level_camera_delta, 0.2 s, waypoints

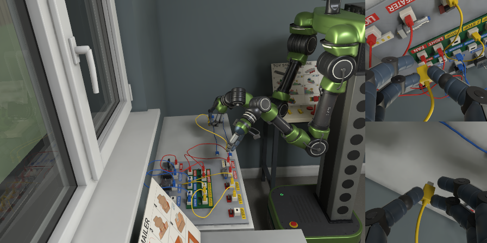R 98 729 1477, -46 87 14, 39 34 -86, 12, tips 0 -12 146, 12 22 147, -12 11 144. L 155 717 1173, -51 86 -2, -44 -28 -85, 11, tips 0 10 145, 12 -23 147, -12 -13 145. Base. Camera 877, -3 44 90, 100 8 0

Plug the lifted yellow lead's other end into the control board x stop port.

R500500503500500500488t500518492i500500500m500477488 L500499503500500500489t500482491i500500500m500524488 B500519500
